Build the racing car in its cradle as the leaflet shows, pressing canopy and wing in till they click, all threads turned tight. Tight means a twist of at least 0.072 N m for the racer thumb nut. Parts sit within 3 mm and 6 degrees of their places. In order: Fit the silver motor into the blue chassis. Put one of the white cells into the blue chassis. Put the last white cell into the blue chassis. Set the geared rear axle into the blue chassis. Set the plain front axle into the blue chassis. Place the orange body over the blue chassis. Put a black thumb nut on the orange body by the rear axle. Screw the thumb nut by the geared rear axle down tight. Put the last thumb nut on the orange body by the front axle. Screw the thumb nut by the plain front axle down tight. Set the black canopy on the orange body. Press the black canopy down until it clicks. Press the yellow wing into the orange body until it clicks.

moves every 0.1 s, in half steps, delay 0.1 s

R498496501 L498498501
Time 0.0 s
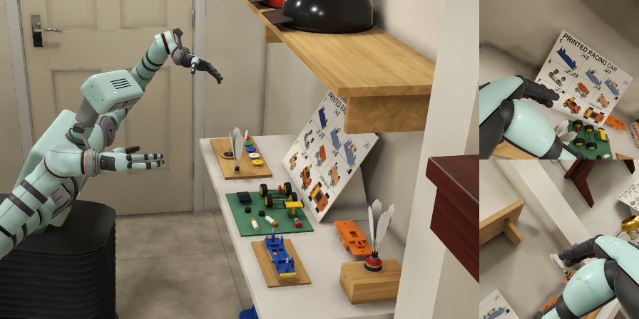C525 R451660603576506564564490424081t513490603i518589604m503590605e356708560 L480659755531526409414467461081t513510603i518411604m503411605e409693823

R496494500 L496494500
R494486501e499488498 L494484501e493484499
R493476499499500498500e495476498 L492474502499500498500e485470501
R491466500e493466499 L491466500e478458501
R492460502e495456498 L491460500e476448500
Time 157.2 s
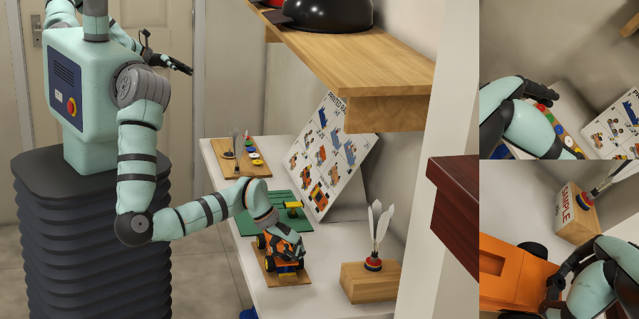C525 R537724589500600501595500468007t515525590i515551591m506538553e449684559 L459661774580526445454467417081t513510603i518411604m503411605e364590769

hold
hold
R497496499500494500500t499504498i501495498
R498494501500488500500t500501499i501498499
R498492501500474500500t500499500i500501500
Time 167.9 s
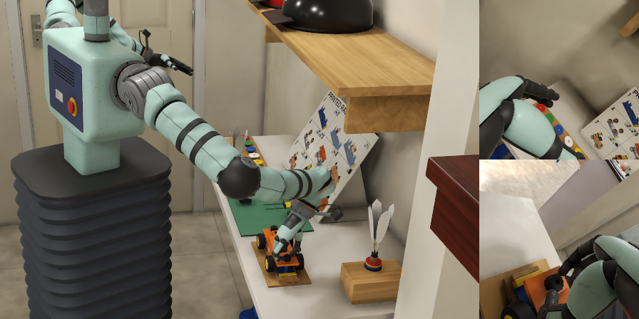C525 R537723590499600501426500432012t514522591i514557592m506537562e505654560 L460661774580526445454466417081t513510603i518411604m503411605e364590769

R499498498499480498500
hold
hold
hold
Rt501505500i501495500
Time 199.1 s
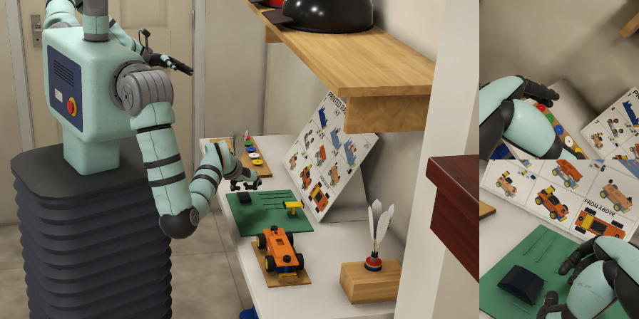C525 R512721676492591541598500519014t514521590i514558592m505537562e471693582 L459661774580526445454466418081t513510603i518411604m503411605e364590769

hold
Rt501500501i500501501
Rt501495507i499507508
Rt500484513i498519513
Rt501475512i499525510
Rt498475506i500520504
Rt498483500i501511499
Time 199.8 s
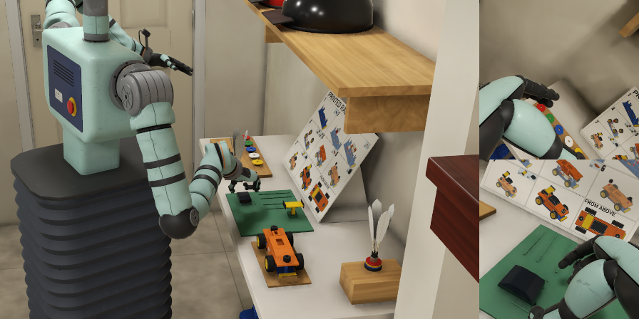C525 R512721676492591541598500519045t515501604i512581605m505537562e471693582 L459661774580526445454466418081t513510603i518411604m503411605e364590769

Ri500505499
hold
Ri500501500
hold
R498500505t500510501i500495501
R500504518t500516501i500490501
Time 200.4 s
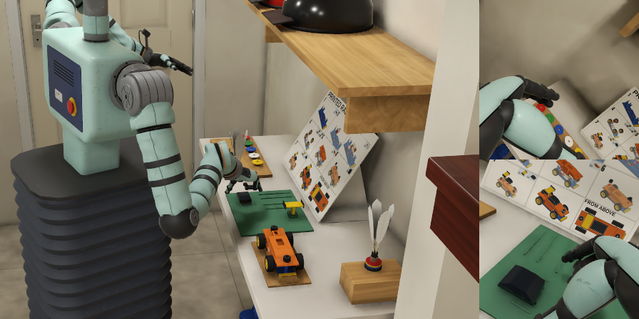C525 R512721676492591541598500519061t513489603i513589604m505537562e471693582 L459661774580526445454466418081t513510603i518411604m503411605e364590769

R499510527500498500500t500515501i500489501
R499512531t500506500i500488500
R500514529t500504500i500494500
R500522520t500503500i500499500
R500522513t500508500i500496500m500500499
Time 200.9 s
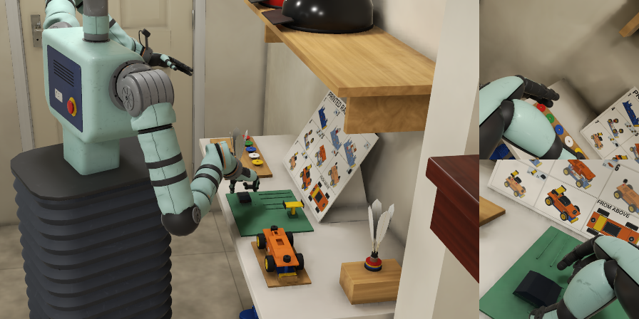C525 R512725683491591541598500520037t513505604i513573605m505537562e472695589 L459661774580526445454466418081t513510603i518411604m503411605e364590769

R500518504t500501500i500498500m500499500
R499512498t500504500i500493500
R498506496t500497500i500501500m500500501
R499502498i500501500
hold
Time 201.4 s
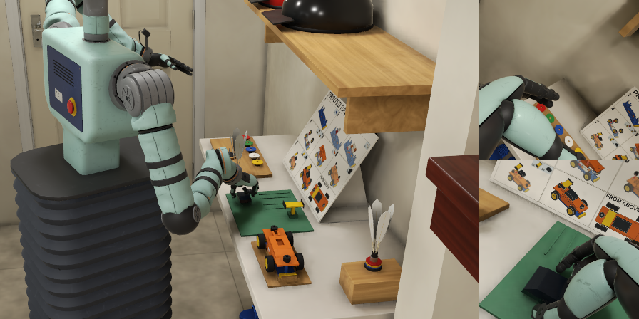C525 R512730685491591541598500520030t513510604i513569605m505536562e472695590 L459661774580526445454466418081t513510603i518411604m503411605e364590769

Ri500501500
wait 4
R500496496
hold
hold
R498498496
hold
Rt500503500i500497500
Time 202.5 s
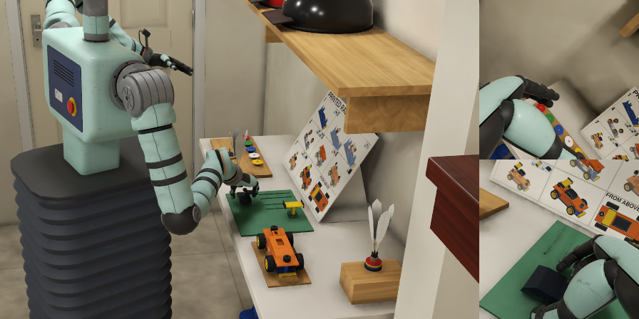C525 R512730685491591541598500520034t513507604i513571605m505537563e472695590 L459661774580526445454466418081t513510603i518411604m503411605e364590769

Rt500505500i500495500
Rt500505500i500495500
Rt500505500i500495500
Rt500504500i500495500
Rt500504500i500495500
Rt500504500i500495500
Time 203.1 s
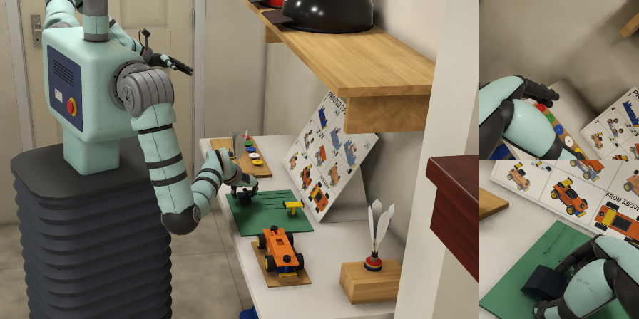C525 R512730685491591541598500520025t513513604i513565605m505537563e472695590 L459661774580526445454466418081t513510603i518411604m503411605e364590769

Rt500504500i500495500
Rt500504500i500501500
Ri501496499m500500499
Rt500510498i501488498m500500497
Rt501517496i502481495
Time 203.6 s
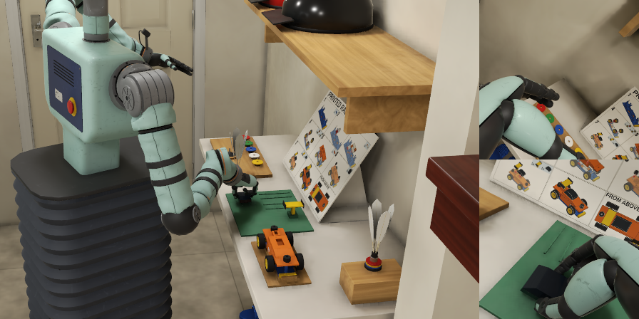C525 R512730685491591541598500520020t513517605i513563605m505537563e472695590 L459661774580526445454466418081t513510603i518411604m503411605e364590769

R500494496t501518495i502481495m500500497
R502482486t501519495i502480494m500500497
R506470471e510492473
R515468447m500500497e512482450
R521468424e509474430
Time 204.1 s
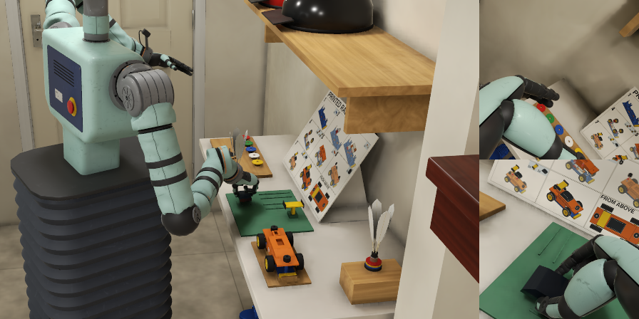C525 R513727682491591541598500520018t513518604i512560605m505537558e473694587 L459661774580526445454466418081t513510603i518411604m503411605e364590769

R524470407e506464415
R528474400500502500500m500500498e507454411
R528476400e506444409
R528474400e504434410
R528474400m500501498e501426413
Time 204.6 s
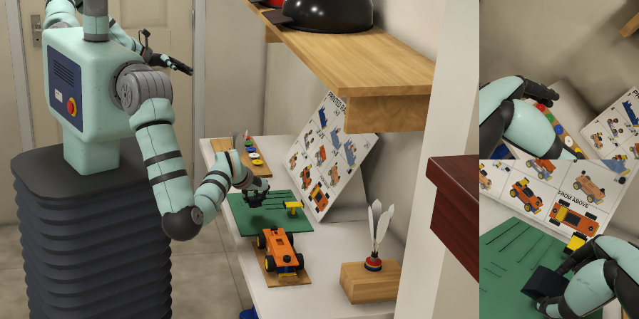C525 R520719658492591542598500519018t513518604i512560605m505537555e475683565 L459661774580526445454467418081t513510603i518411604m503411605e364590769

R528476400e499418419
R527476399500502500500e495412425
R527476399e493406433
R528476400e492402442
R527476403e493400452
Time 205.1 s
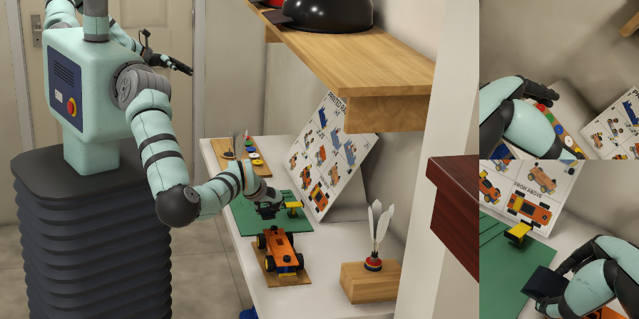C525 R528713630492591542598500519019t513518604i512560605m505538553e474660543 L459661774580526445454467418081t513510603i518411604m503411605e364591769

R524482411499502498500e493412466
R521492424
R515506447
R508514470
R502512486
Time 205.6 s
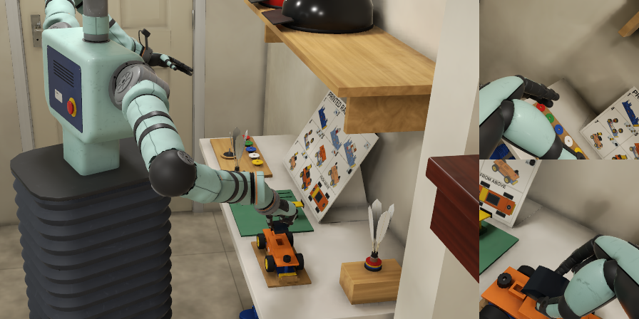C525 R534710608493591542598500518019t513518604i512560605m505538553e472639534 L459661774580526445454467417081t513510603i518411604m503411605e364591769

R500506496
hold
hold
hold
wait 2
R499498503
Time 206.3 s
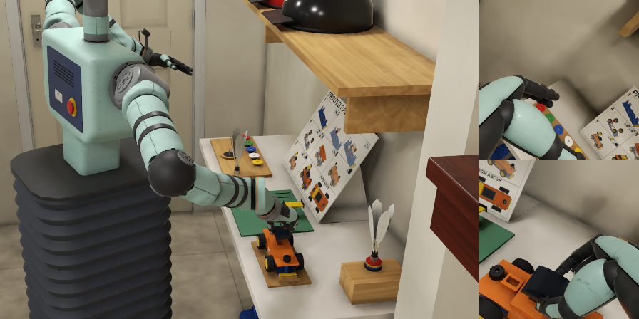C525 R534713606493591541598500518019t513518604i512560605m505538553e472639534 L459661774580526445454467417081t513510603i518411604m503411605e364591769

hold
hold
hold
R500502500501500506500
R500506500501500511500
R503510501499498512500
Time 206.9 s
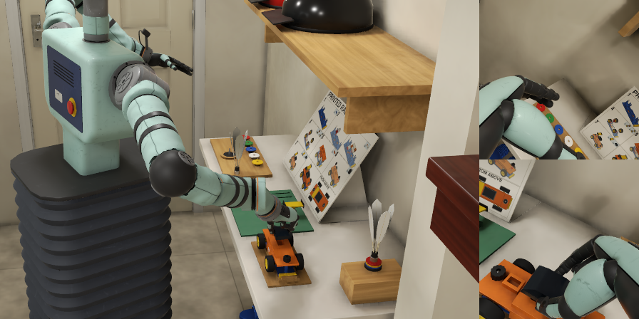C525 R534713607491590542598502518019t513518604i512560605m505538553e473639534 L459661774580526445454467417081t513510603i518411604m503411605e364591769

R503512501499498512500
R502512499498500510500
R499512498
R497510499
R497508499
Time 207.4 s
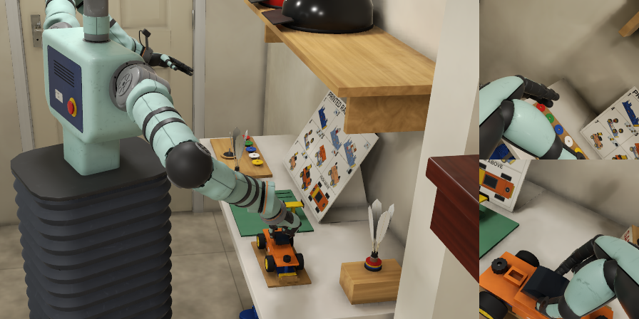C525 R535717607483590541598511518019t513518604i512560605m505538553e480636536 L460661774580526445454467417081t513510603i518411604m503411605e364591769

hold
R498500501501500502500
hold
R497498499500500500500
hold
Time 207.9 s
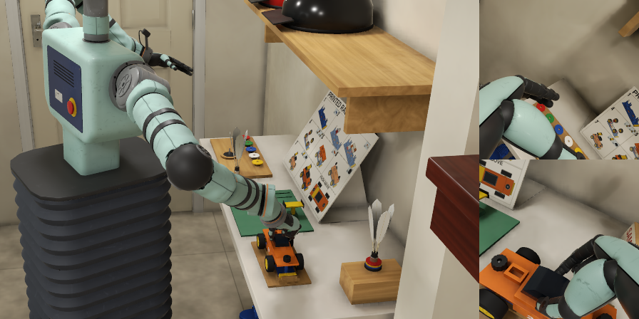C525 R535719607482589541598511518019t513518604i512560605m505538553e480637537 L459661774580526445454467417081t513510603i518411604m503411605e364591769

Rt500515497i503485497
Rt500505499i501495499
R500500500t500499500i500501500
Rt500499500i499501500
R497496499t500499500i499502500
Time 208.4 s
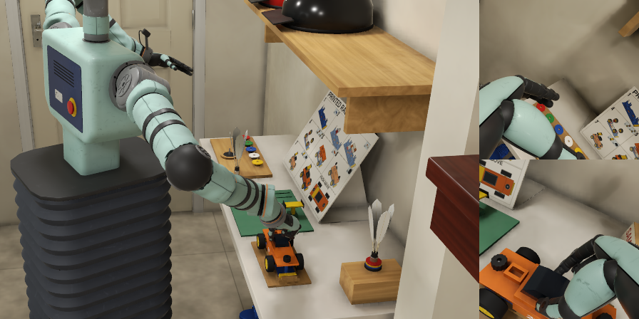C525 R535719607483590541598511518020t512516605i512561605m505538553e480637537 L459661774580526445454467417081t513510603i518411604m503411605e364591769

R497482499t500498500i499503500
R497468499t500496500i500504500m500500501
R482468495m500499505
R464476490i501503500m500500505
R466492489m500500505
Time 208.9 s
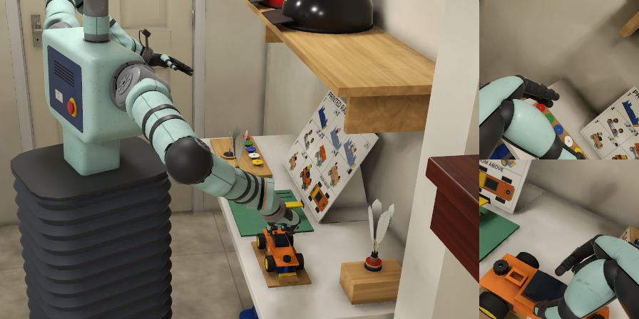C525 R533714606482590541598511518026t512513605i512565605m505537554e479632536 L460661774580526445454467418081t513510603i518411604m503411605e364591769

R477506493m500500505
R488510497
R496510500
R500510500m500500501
R498512501i500500501
